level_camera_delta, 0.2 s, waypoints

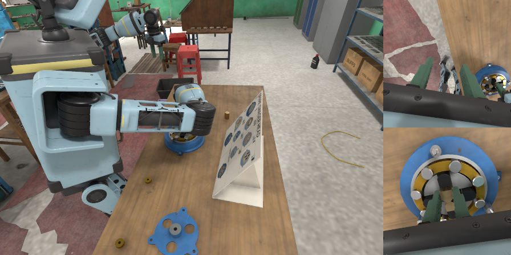R -68 670 852, 0 100 0, -17 0 -99, 21. L -222 427 1224, 0 100 -1, 79 0 -61, 50. Base. Camera 745, -4 62 79, 100 6 0

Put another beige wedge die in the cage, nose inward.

R500505500500500500479 L500500500 B500500500
